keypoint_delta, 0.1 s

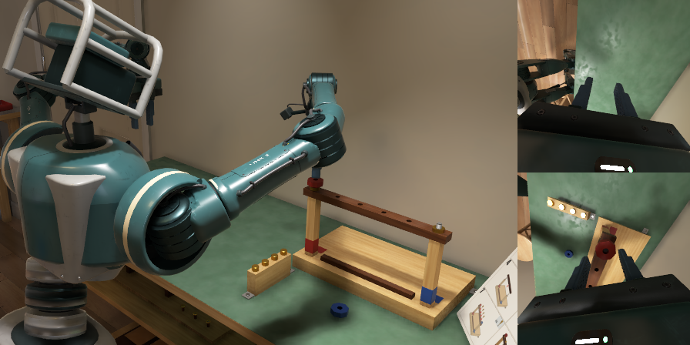R 154 483 1268, 1 100 0, 17 0 99, 52. L -317 430 1466, -1 100 0, 69 1 73, 39. Base. Camera 764, 1 36 93, 100 -2 0

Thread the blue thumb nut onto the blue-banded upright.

R507488472527499500470500498 L500500500 B500500500
